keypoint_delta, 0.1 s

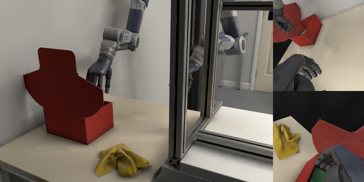R -141 367 1018, -3 100 -6, -42 -6 -91, 37, tips 15 21 124, 21 73 126, 4 74 126, -13 74 122, -28 76 109. L 187 418 1150, 0 100 0, 98 0 21, 40, tips 15 -19 124, 21 -74 125, 4 -74 126, -12 -75 122, -28 -76 109. Base. Camera 549, -1 34 94, 100 3 0

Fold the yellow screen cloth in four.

R534502484503500503500499495t500499500i500500500m500499500r500499500l500500500 L500500500496500499505500501t500500500i500501500m500501500r500501500l500500500 B500500500
